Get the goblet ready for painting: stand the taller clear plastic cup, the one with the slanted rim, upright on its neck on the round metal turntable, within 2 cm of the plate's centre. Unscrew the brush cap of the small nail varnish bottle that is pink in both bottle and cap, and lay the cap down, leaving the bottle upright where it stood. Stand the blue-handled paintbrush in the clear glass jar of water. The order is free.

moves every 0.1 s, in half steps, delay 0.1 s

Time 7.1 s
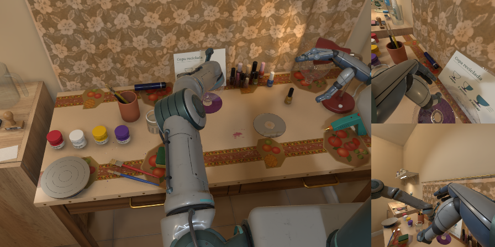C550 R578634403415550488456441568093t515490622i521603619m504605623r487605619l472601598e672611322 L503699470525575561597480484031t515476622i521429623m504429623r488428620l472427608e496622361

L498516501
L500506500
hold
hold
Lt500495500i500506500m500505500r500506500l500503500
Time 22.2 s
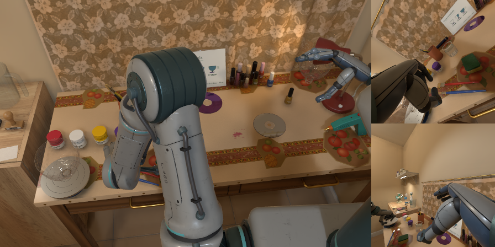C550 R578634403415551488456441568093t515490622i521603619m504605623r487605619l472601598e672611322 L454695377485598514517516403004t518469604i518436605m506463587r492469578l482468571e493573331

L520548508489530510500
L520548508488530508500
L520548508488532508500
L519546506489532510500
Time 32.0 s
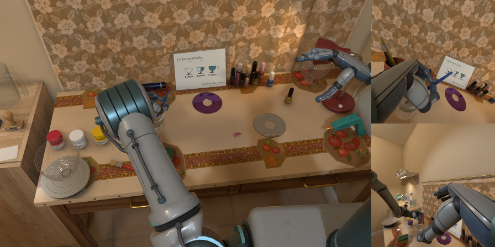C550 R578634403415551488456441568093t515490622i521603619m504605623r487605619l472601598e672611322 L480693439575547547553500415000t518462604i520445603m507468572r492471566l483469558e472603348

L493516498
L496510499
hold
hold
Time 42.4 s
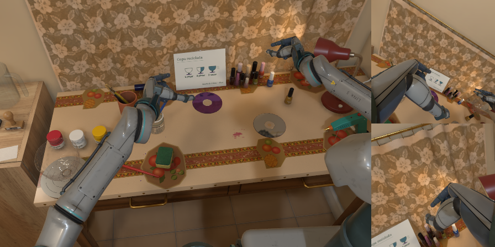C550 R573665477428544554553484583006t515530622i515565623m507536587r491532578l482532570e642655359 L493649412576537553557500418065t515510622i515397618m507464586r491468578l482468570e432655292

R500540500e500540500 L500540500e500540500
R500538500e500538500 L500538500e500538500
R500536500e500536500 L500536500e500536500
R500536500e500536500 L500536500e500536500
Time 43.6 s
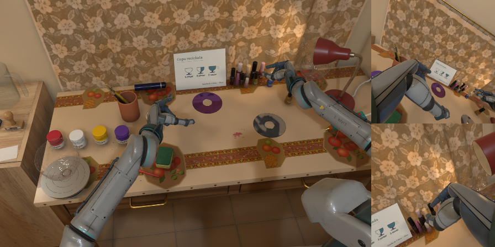C550 R573690477428544554553484583006t515530622i515565623m507536587r491532578l482532570e642680359 L493674412576537553557500418065t515510622i515397618m507464586r491468578l482468570e432680292

R500536500e500538500 L500538500e500538500
R500530500e500534500 L500528500e501536502
R500520500e498526501 L500520500e499528504
R500510500e498514501 L500510500
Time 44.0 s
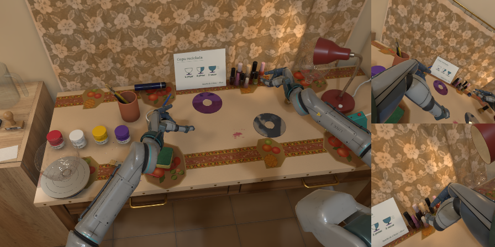C550 R573697477428544554553484583006t515530622i515565623m507536587r491532578l482532570e642688359 L493681412576537553557500418065t515510622i515397618m507464586r491468578l482468570e432688292

hold
hold
hold
hold
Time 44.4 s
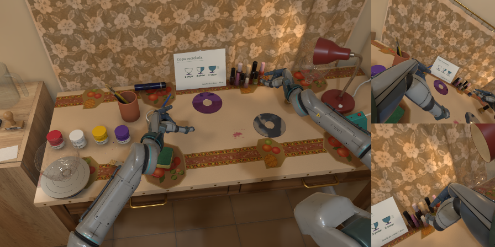C550 R573697477428544554553484583006t515530622i515565623m507536587r491532578l482532570e642690359 L493682412576537553557500418065t515510622i515397618m507464586r491468578l482468570e432690292

R488504508499500498500 Lt500498500i500502501
R475506519497500499500 Lt500495500i500504502
R460510531497500499500
R452516538497498497500 Lt500496499i500504501
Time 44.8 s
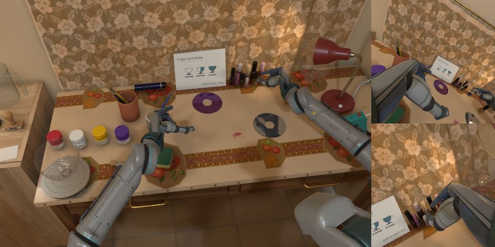C550 R569698480428545553553485584006t515530622i515565623m507536587r491532578l482532570e638689360 L493682412576537553557500418060t515507622i516399619m507464586r491468578l482468570e432690292

R447518542 Lt500496499i500504501
R449514541497500499500 Lt500495500
R460510533497500499500 Lt500494500i500501500
R472506522
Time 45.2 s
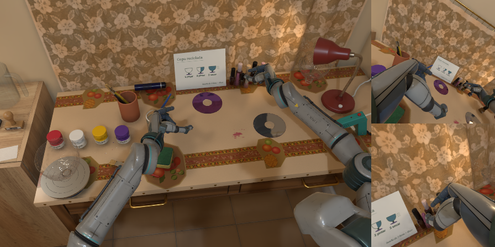C550 R559702488428547551551486585006t515530622i515565623m507536587r491532578l482532570e621689366 L493682412576537553557500418053t515502622i516403621m507464586r491468578l482468570e432690292

R487504511 Lt500495500
Lt500496500i500498500
Lt500496500i500493498
hold
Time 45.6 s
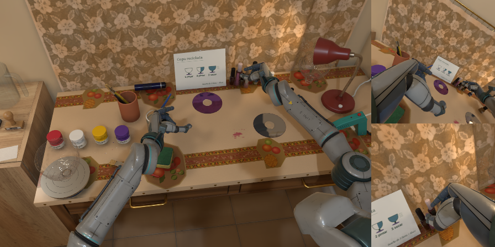C550 R555702491429548551551486585006t515530622i515565623m507536587r491532578l482532570e614689367 L493682412576537553557500418047t515495622i516402620m507464586r491468578l482468570e432690292

Lt499498500
Lt499498500
Lt500498500
Li500504501
Lt501484499i500519504m500501498r500501496l501500498
Lt500499500i500503501m499500501r500500499l500500501
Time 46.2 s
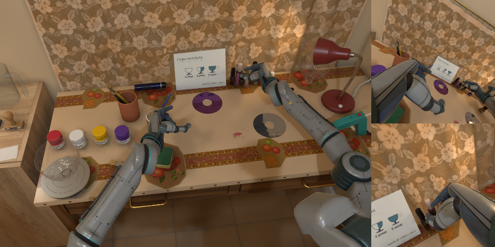C550 R555702491429548551551486585006t515530622i515565623m507536587r491532578l482532570e614689367 L493682412576537553557500418044t515491622i516400620m507464586r491468578l482468570e432690292

Li500499500l500500501
Li499500500r500500501
Li500503501
Lt500499500i500504501
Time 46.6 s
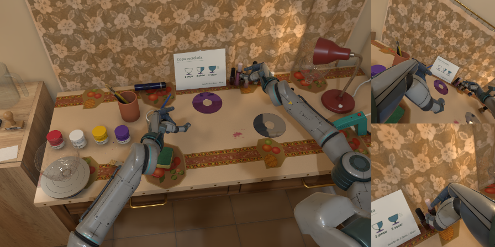C550 R555702491429548551551486585006t515530622i515565623m507536587r491532578l482532570e614689367 L493682412576537553557500418040t515490622i515406621m506464587r491468578l482468570e432690292

Lt500498500i500504501
Lt500499500i500504501
Li500505501
Li500505501
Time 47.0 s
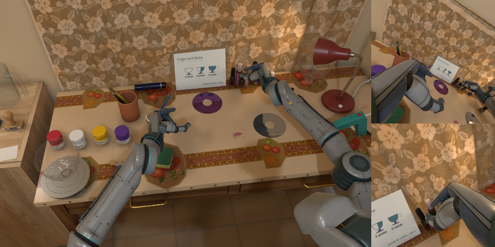C550 R555702491429548551551486585006t515530622i515565623m507536587r491532578l482532570e614689367 L493682412576537553557500418037t515489622i515410622m506464587r491468578l482468570e432690292

Li500505500
Li500506500
Lt500504500i500506500
Li500509500
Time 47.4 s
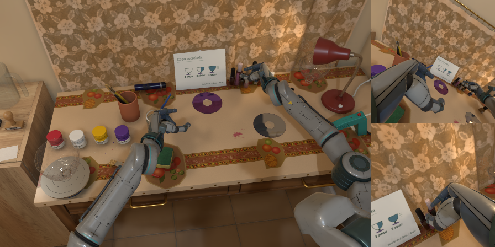C550 R555702491429548551551486585006t515530622i515565623m507536587r491532578l482532570e614689367 L493682412576537553557500418034t515490622i516418623m506464587r491468578l482468570e432690292

hold
Li499506500
Li499504500
hold
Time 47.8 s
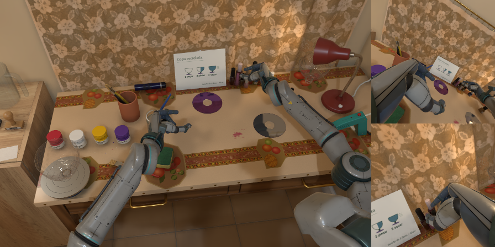C550 R555702491429548551551486585006t515530622i515565623m507536587r491532578l482532570e614689367 L493682412576537553557500418033t515493622i515426623m506464587r491468578l482468570e432690292

Li500503500
Li500503500
hold
Li500503500
hold
Li500503500
Li500503500
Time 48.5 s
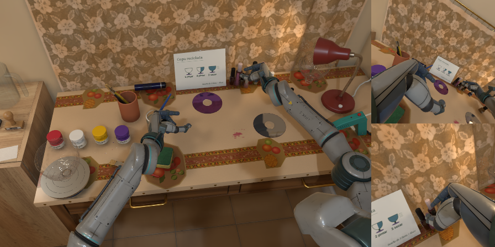C550 R555702491429548551551486585006t515530622i515565623m507536587r491532578l482532570e614689367 L493682412576537553557500418030t515493622i515431623m506464587r491468578l482468570e432690292

Li500504500
Li501504499
Li501505499
Li500501500
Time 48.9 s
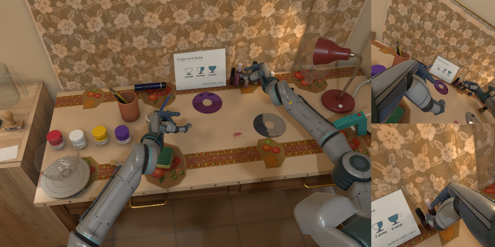C550 R555702491429548551551486585006t515530622i515565623m507536587r491532578l482532570e614689367 L493682412576537553557500418028t515493622i516436622m506464587r491468578l482468570e432690292

Li499497501
Li500498500
Li500502500
Li500501500
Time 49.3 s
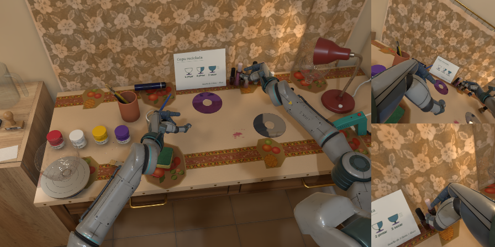C550 R555702491429548551551486585006t515530622i515565623m507536587r491532578l482532570e614689367 L493682412576537553557500418028t515493622i516436622m506464587r491468578l482468570e432690292

hold
Li501503499
Li501504499
Li500501500
Li499496501
hold
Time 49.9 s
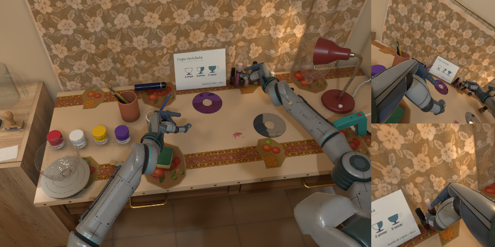C550 R555702491429548551551486585006t515530622i515565623m507536587r491532578l482532570e614689367 L493682412576537553557500418026t515493622i516440622m506464587r491468578l482468570e432690292

Li500503499
hold
Li500501500
Li499496501
hold
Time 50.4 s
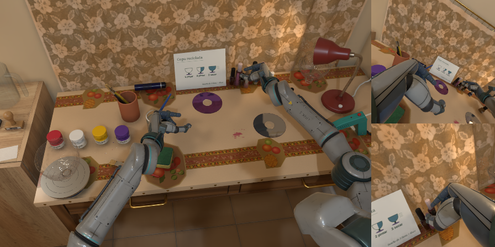C550 R555702491429548551551486585006t515530622i515565623m507536587r491532578l482532570e614689367 L493682412576537553557500418026t515493622i516440622m506464587r491468578l482468570e432690292

R497504503 Li501503499
R490512508 Li501504499
R485520512 Li500501500
R483522512 Li499495501
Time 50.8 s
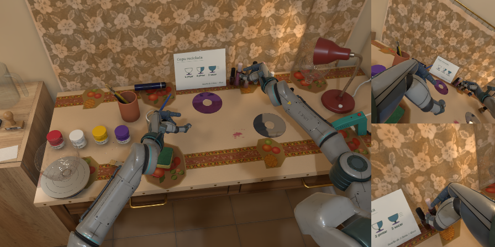C550 R554704491429548551551486585006t515530622i515565623m507536587r491532578l482532570e611689367 L493682412576537553557500418026t515493622i516440622m506464587r491468578l482468570e432690292

R485522512 Li499496501
R488518508 Li500503499
R494516506
R497512503 Li500501500
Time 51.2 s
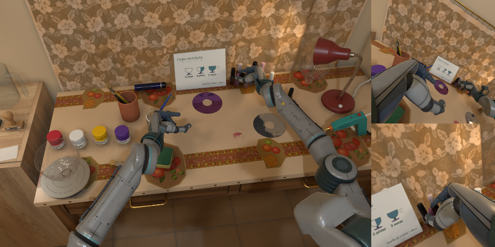C550 R551708494428548551551486585006t515530622i515566623m507536587r491532578l482532570e602691366 L493682412576537553557500418027t515493622i516438622m506464587r491468578l482468570e432690292

Ri500499500 Li499495501
Li499496501
Li501503499
Li501504499
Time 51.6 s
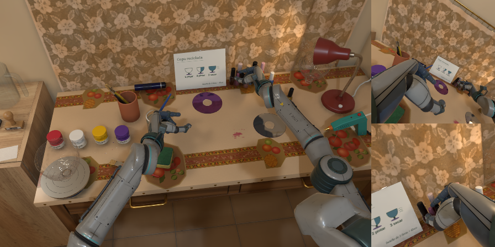C550 R551709494429548551551486585006t515530622i515566623m507536587r491532578l482532570e599692366 L493682412576537553557500418028t515493622i516437622m506464587r491468578l482468570e432690292

Li500501500
Li499495501
Ri500498500 Li499496501
Li500503499
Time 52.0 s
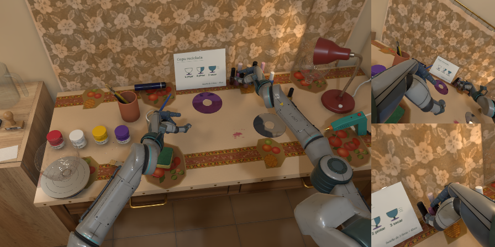C550 R551709494429548551551486585006t515530622i516566623m507536587r491532578l482532570e599692366 L493682412576537553557500418027t515493622i516438622m506464587r491468578l482468570e432690292

hold
Li500501500
Ri499499500 Li499496501
hold
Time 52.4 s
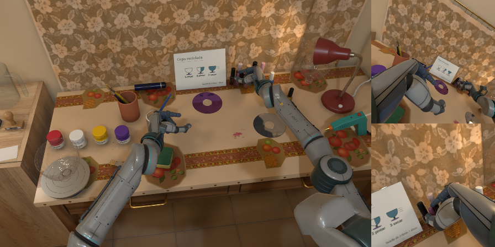C550 R551709494429548551551486585005t515530622i516565623m507536587r491532578l482532570e599692366 L493682412576537553557500418026t515493622i516440622m506464587r491468578l482468570e432690292

Li501503499
Li501504499
Li500501500
Li499495501
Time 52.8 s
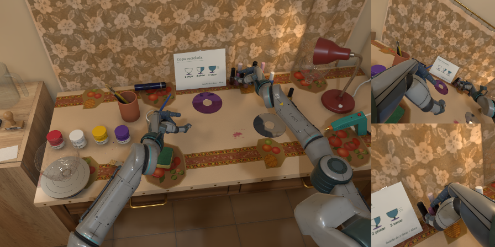C550 R551709494429548551551486585005t515530622i515565623m507536587r491532578l482532570e599692366 L493682412576537553557500418026t515493622i516439622m506464587r491468578l482468570e432690292

Ri499500500 Li499496501
Li500503499
hold
Li500501500
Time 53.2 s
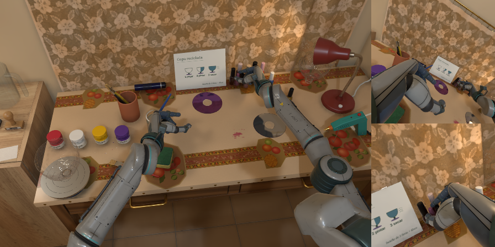C550 R551709494429548551551486585006t515530622i515565623m507536587r491532578l482532570e599692366 L493682412576537553557500418027t515493622i516439622m506464587r491468578l482468570e432690292

Li499495501
Li499496501
Li501503499
Li501504499
Li500501500
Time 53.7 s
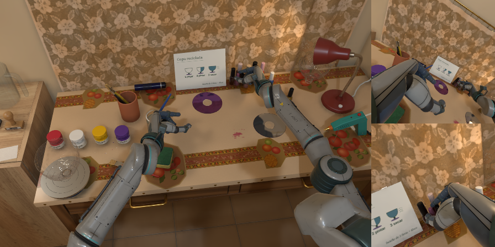C550 R551709494429548551551486585006t515530622i515565623m507536587r491532578l482532570e599692366 L493682412576537553557500418028t515493622i516437622m506464587r491468578l482468570e432690292

Li499495501
Li499496501
Li500503499
hold
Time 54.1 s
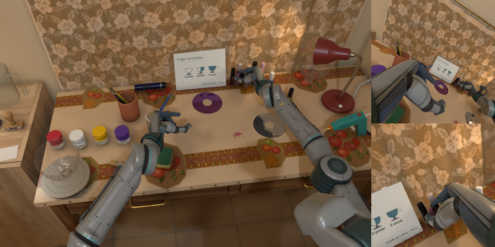C550 R551709494429548551551486585006t515530622i515565623m507536587r491532578l482532570e599692366 L493682412576537553557500418028t515493622i516436622m506464587r491468578l482468570e432690292

Li500501500
Li499496501
hold
Li501503499
Li501504499
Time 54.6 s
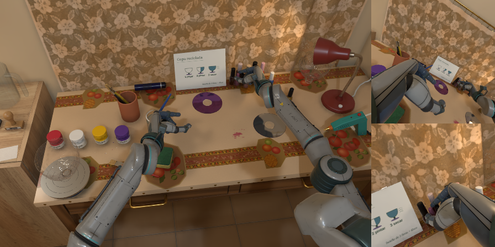C550 R551709494429548551551486585006t515530622i515565623m507536587r491532578l482532570e599692366 L493682412576537553557500418028t515493622i516437622m506464587r491468578l482468570e432690292

Li500501500
Li499495501
Li499496501
Li500503499
hold
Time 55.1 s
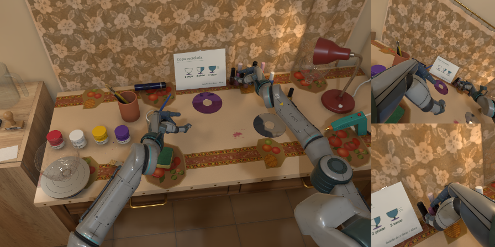C550 R551709494429548551551486585006t515530622i515565623m507536587r491532578l482532570e599692366 L493682412576537553557500418028t515493622i516437622m506464587r491468578l482468570e432690292

Li500501500
Ri500499500 Li499496501
hold
Li501503499
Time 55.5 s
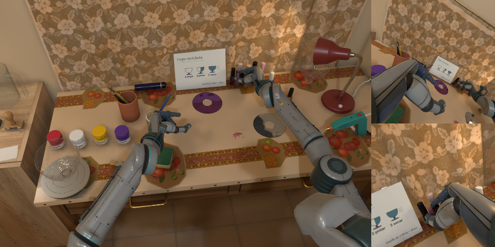C550 R551709494429548551551486585006t515530622i515565623m507536587r491532578l482532570e599692366 L493682412576537553557500418027t515493622i516437622m506464587r491468578l482468570e432690292

Li501504499
Li500501500
Ri499499500 Li499495501
Li499496501
Li500503499
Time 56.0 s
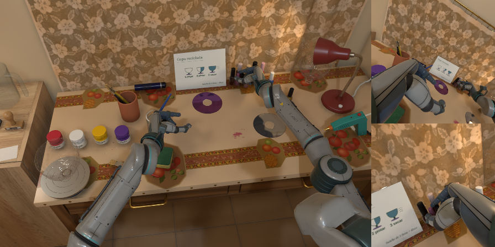C550 R551709494429548551551486585006t515530622i515565623m507536587r491532578l482532570e599692366 L493682412576537553557500418028t515493622i516437622m506464587r491468578l482468570e432690292

hold
Li500501500
Li499495501
Li499496501
Li501503499
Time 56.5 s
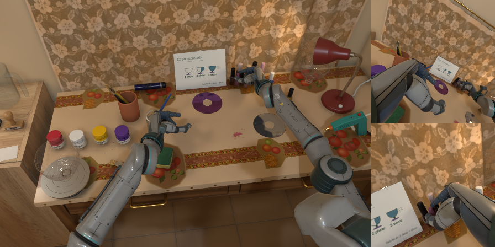C550 R551709494429548551551486585006t515530622i515565623m507536587r491532578l482532570e599692366 L493682412576537553557500418027t515493622i516438622m506464587r491468578l482468570e432690292

Li501504499
R500504500t500504501 Li500501500
R500502500 Li499495501
Rt500505500i500499500 Li499496501
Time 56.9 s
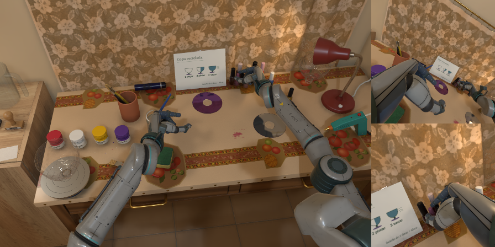C550 R551709494429548551551486585005t515531622i515565623m507536587r491532578l482532570e600692366 L493682412576537553557500418026t515493622i516440622m506464587r491468578l482468570e432690292

R498502501t500505500i500499500 Li500503499
Rt500505500i500501500
Rt500504500i500501500 Li500501500
Rt500505500i499500500 Li499496501
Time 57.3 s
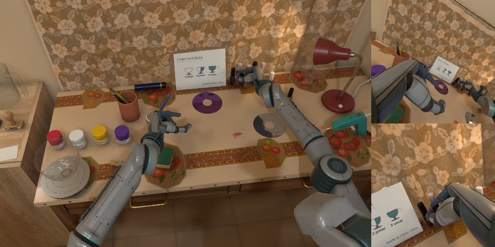C550 R551709494429548551551486585000t515537622i515565623m507536587r491532578l482532570e599692366 L493682412576537553557500418026t515493622i516440622m506464587r491468578l482468570e432690292

Rt500505500i500501500
Rt500505499i500502500 Li501503499
Rt499503498i500498500m500500499 Li501504499
Rt500508496i501492499m500499497r500499497l501500498 Li500501500
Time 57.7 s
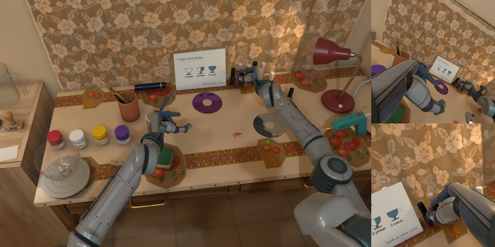C550 R551709494429548551551486585000t516540623i515567623m506537588r491532578l482532570e599692366 L493682412576537553557500418027t515493622i516438622m506464587r491468578l482468570e432690292

Rt501512494i502487497m500498496r500499496l502499496 Li499495501
Rt501513494i502487497m500498496r500499496 Li499496501
Rt501513495m500498496r500499496l502499496 Li500503499
Rm500498496r500499496l501499496
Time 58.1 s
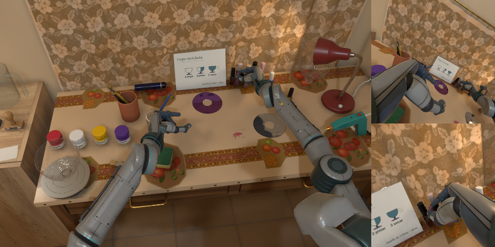C550 R551709494429548551551486585000t516541621i516563622m506536585r491531576l483531567e599692366 L493682412576537553557500418028t515493622i516437622m506464587r491468578l482468570e432690292

Rm500498496r500499496l501499496 Li500501500
Rm500498496r500499496l501499496 Li499495501
Rm500498496r500499496l501500497 Li499496501
Rm500498496r500499496 Li501503499
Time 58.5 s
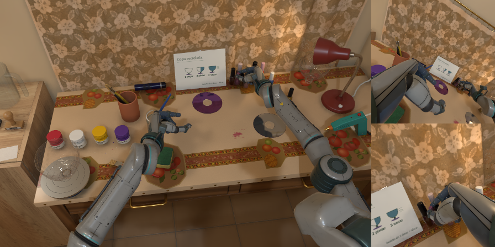C550 R551709494429548551551486585000t516541621i516563622m506536584r491530572l483530562e599692366 L493682412576537553557500418026t515493622i516439622m506464587r491468578l482468570e432690292

Rt502513495m501499496r500499496l500501498 Li501504499
Li500501500
Rm501499496r500500496l500501499 Li499495501
Li499496501
